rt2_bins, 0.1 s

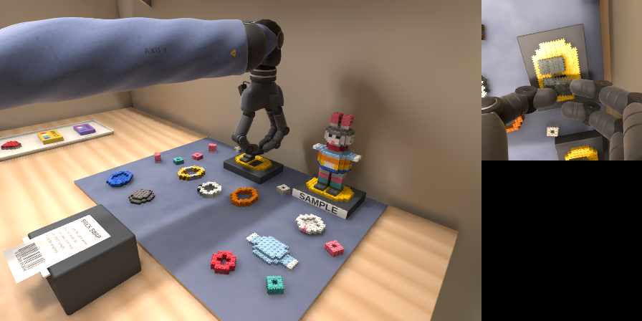R 937 -235 73, 5 3 -100, 97 -24 4, 10, tips 0 -17 159, 15 19 162, -15 11 157. Base. Camera 417 -638 356, 67 60 -43, 68 -74 2

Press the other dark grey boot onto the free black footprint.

0 128 127 124 127 127 141 255 128 128 128 128 128 128 128 128 128 128 128 128
